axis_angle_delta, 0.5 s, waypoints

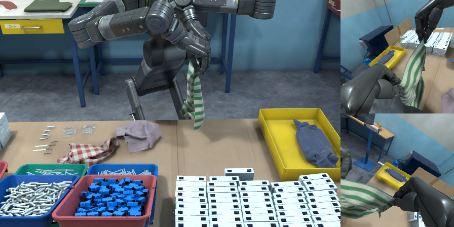R 514 -169 311, -11 13 -99, 46 88 6, 0, tips 14 43 125, 20 52 126, 4 49 127, -13 47 122, -28 49 109. L 347 -86 266, 17 -29 -94, -87 -50 0, 0, tips 15 -42 125, 22 -52 126, 3 -47 125, -12 -47 121, -28 -49 109. Base. Camera 1424 -715 808, -76 37 -53, 44 90 -1

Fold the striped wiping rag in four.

right position: 1.1 0.3 -2.3; rotation: -0.12 -0.09 -0.99 9.2; thumb: 0.3 2.1 -0.8; index: -0.1 -1.5 -0.6; middle: 0.0 -0.7 -0.4; ring: 0.0 0.1 0.0; little: 0.0 0.0 0.0
left position: -0.2 0.1 2.2; rotation: 0.55 0.30 0.78 11.7; thumb: 0.2 -2.0 -0.8; index: -0.2 1.2 -0.5; middle: 0.1 0.5 -0.3; ring: 0.0 -0.1 0.0; little: 0.0 -0.1 0.0
base: 0.0 0.0 0.0
